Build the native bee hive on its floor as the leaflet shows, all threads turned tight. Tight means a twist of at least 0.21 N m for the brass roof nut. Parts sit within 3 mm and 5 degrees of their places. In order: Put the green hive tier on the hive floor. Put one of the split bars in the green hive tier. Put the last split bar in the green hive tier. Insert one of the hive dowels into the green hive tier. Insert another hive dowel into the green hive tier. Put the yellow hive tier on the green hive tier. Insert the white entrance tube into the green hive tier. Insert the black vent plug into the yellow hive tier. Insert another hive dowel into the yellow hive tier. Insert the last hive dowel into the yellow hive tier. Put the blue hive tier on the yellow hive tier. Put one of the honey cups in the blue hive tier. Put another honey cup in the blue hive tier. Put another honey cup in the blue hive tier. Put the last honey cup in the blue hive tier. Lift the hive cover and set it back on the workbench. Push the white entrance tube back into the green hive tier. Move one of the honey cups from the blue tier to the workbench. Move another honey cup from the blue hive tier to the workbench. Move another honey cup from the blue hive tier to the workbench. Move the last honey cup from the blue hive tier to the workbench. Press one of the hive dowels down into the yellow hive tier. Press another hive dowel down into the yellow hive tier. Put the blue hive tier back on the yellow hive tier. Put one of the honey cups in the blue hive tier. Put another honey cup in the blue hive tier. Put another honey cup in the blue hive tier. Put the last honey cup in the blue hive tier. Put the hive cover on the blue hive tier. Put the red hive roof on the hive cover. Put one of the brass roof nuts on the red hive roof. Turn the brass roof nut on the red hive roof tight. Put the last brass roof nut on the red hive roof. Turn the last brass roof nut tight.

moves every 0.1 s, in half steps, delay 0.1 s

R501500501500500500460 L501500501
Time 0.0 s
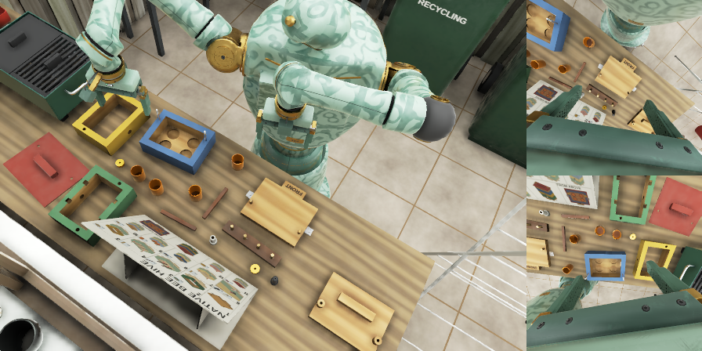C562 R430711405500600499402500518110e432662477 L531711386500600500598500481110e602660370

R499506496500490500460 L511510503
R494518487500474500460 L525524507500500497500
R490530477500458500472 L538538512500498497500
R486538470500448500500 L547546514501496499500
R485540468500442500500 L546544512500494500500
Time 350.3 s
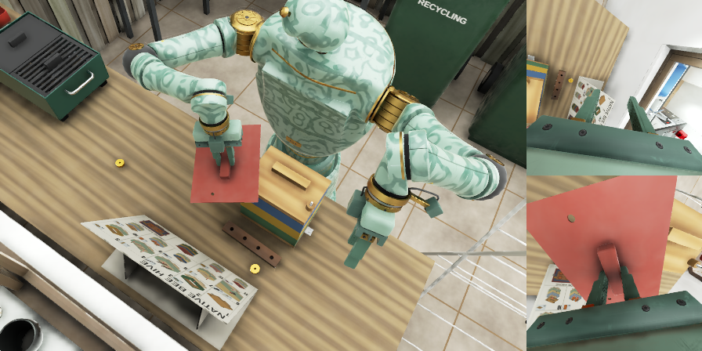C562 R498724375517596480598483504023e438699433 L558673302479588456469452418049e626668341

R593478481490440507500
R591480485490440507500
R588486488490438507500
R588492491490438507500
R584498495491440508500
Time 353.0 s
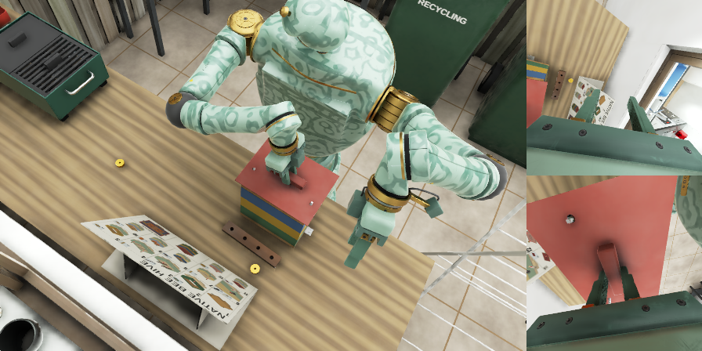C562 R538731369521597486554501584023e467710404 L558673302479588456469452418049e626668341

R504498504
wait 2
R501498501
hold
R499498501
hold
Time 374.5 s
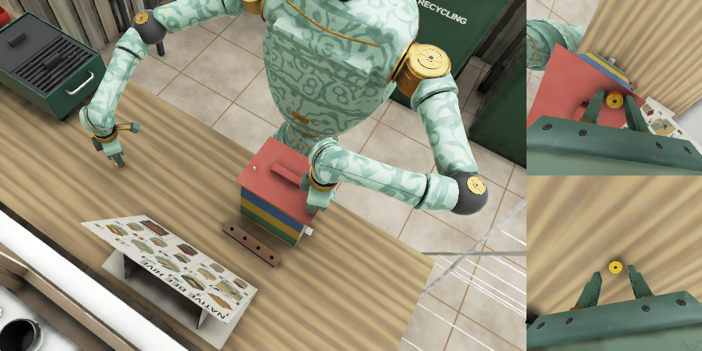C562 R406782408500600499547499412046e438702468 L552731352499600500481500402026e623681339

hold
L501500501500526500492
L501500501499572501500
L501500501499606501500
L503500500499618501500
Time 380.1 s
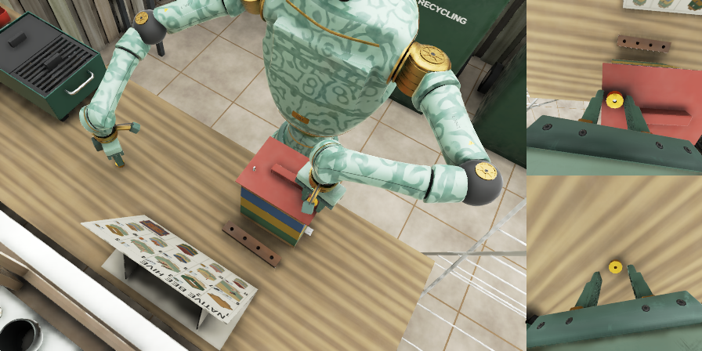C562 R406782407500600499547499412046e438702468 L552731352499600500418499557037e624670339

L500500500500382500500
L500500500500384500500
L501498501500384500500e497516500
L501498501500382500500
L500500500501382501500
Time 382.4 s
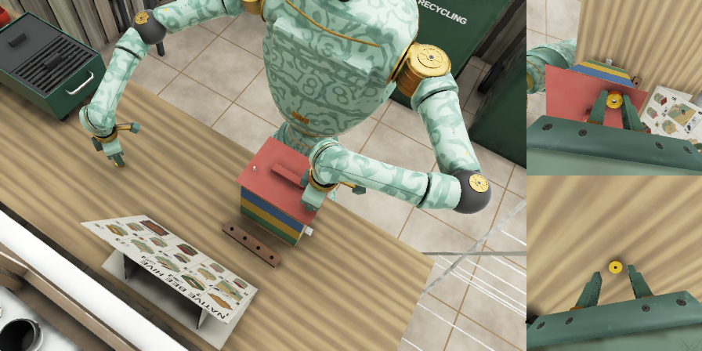C562 R406782407500600499547499412046e438702468 L552731352499600500443499418025e624679339

L503500500499618499500
L503500500499620501500
L503500500499620501500
L503500500499618501500e499470501
L503500500499618501500
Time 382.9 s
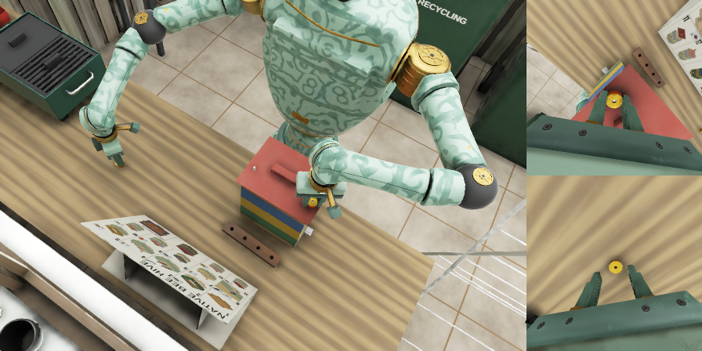C562 R406782408500600499547499412046e438702468 L552731352499600501401499510025e624673338

L503500500499618501500
L503500500499618501500
L503500500499618501500
L503500500499620501500
L503500500499620501500
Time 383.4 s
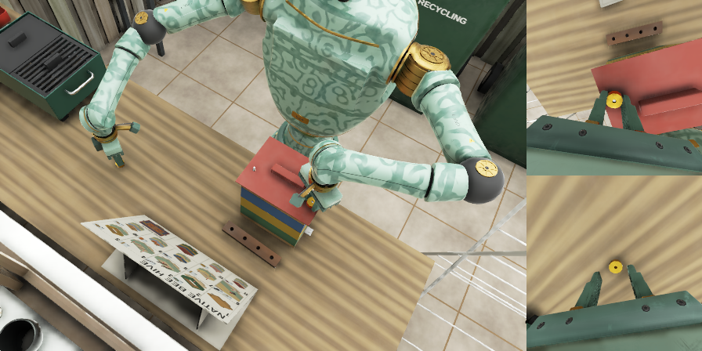C562 R406782408500600499547499412046e438702468 L552731352499600501460499592025e623667339

L503500500499618501500
L503500500499618501500
L501500501499620501500
L501500501497620500500
L500500500497618500500
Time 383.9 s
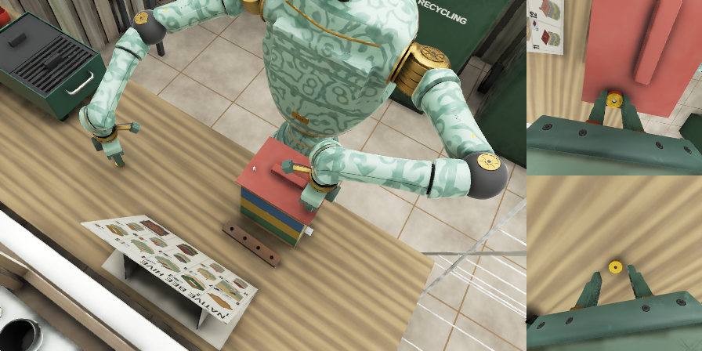C562 R406782407500600499547499412046e438702468 L552731352499600501562500579025e623663339

L500500500499618501500
L501500501499618501500
L501500501499618501500
L501500501499620501500
L501498501499620501500
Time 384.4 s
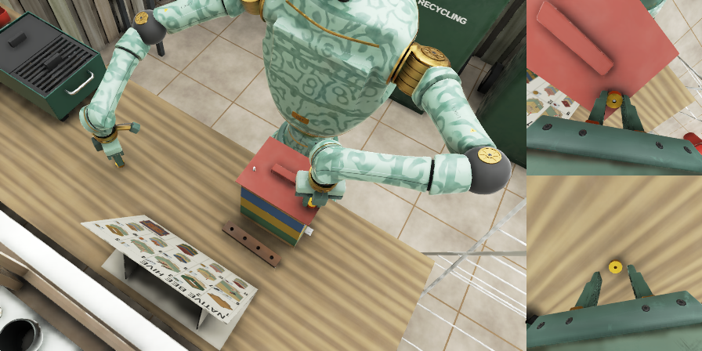C562 R406782407500600499547499412046e438702468 L552731352500600500599500485025e621658340

L501498501499618501500e494480505
L501498501499618501500
L501498501500594500500
L501498501500548500500
hold
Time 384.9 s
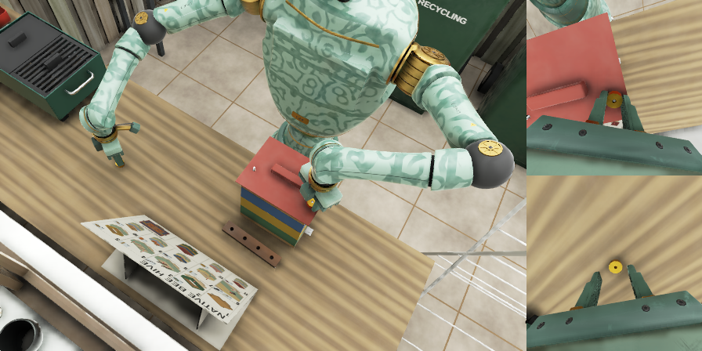C562 R406782408500600499547499412046e438702468 L552731352499600500546500411025e620654341

hold
L501498501500500500512
hold
hold
hold
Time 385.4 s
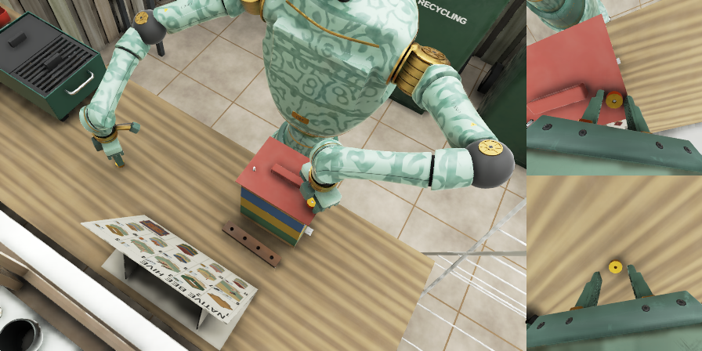C562 R406782408500600499547499412046e438702468 L552731352499600500544500410037e620654341

L500500500500492500500
L500500500500452500500
L500500500500410500500
L500500500500388500500
L501500501500384500500
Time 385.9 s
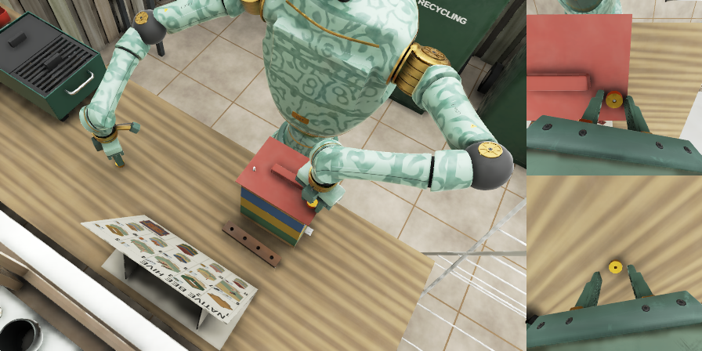C562 R406782408500600499547499412046e438702468 L552731352499600500577500436037e621655341

L500498500500382500500
L503498500501382501500
L501498499501382501500
L501500501501382499500e503512497
L500500500501382499500
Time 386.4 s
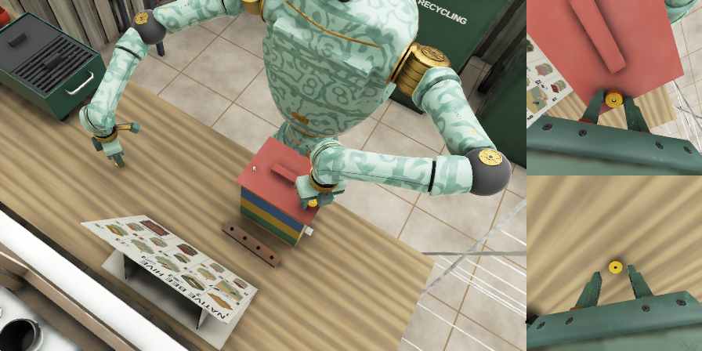C562 R406782408500600499547499412046e438702468 L552731352499600500593501536037e622660340

L500500500500384500500
L501500501500384500500
L503500503500382500500
L501500501500382500500
L500500500500382500500
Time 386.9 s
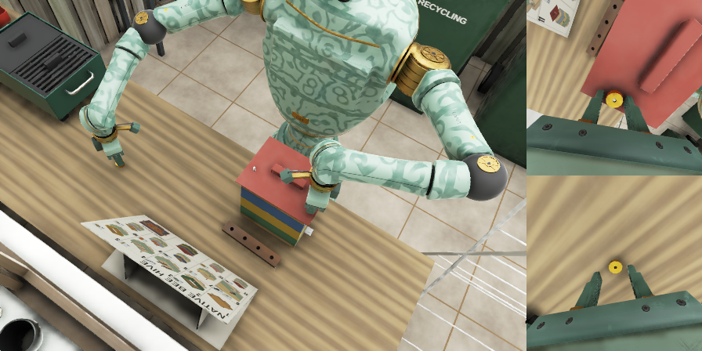C562 R406782408500600499547499412046e438702468 L552731352499600500514500599037e623664339

L500498500500384500500e501512499
L500498500500384500500
L501500501500382500500
L501500501500382500500
L501500501500382500500
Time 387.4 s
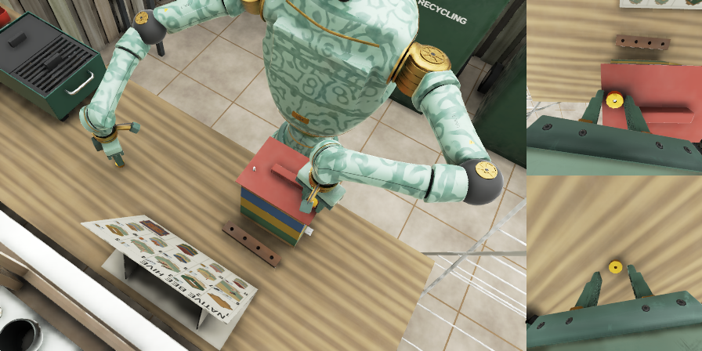C562 R406782408500600499547499412046e438702468 L552731352499600500421499561037e624668339

L501500501500382500500
L501500501501384501500
L500498500501384501500
L500498500501382499500
L499500501501382499500e494516500
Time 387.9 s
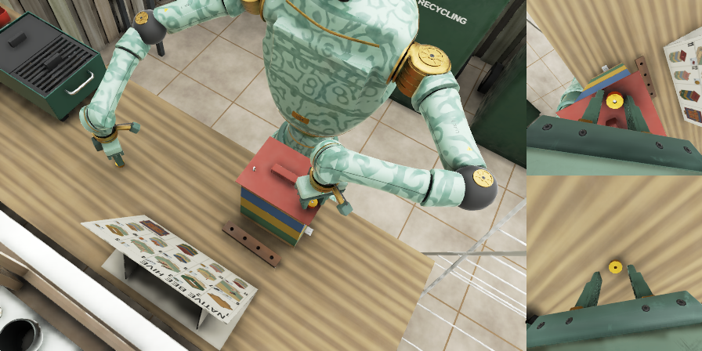C562 R406782407500600499547499412046e438702468 L552731352498600500408498461037e624675339

L499500501500382500500
L501500501500390500500
L501498501500430500500
L500498500500474500500
L501500501
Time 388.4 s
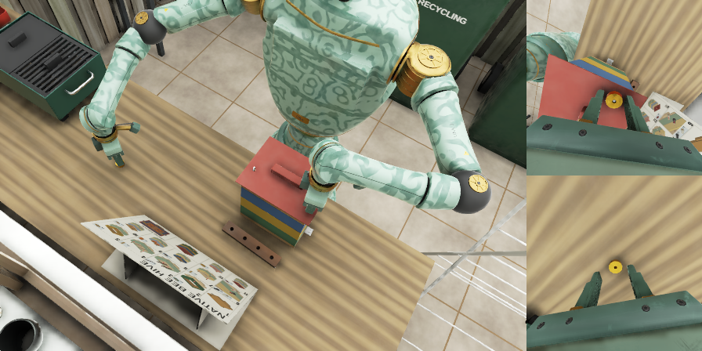C562 R406782407500600499547499412046e438702468 L552731352499600499468499405037e624679339

L501500501
hold
hold
L500500500500500500482
hold
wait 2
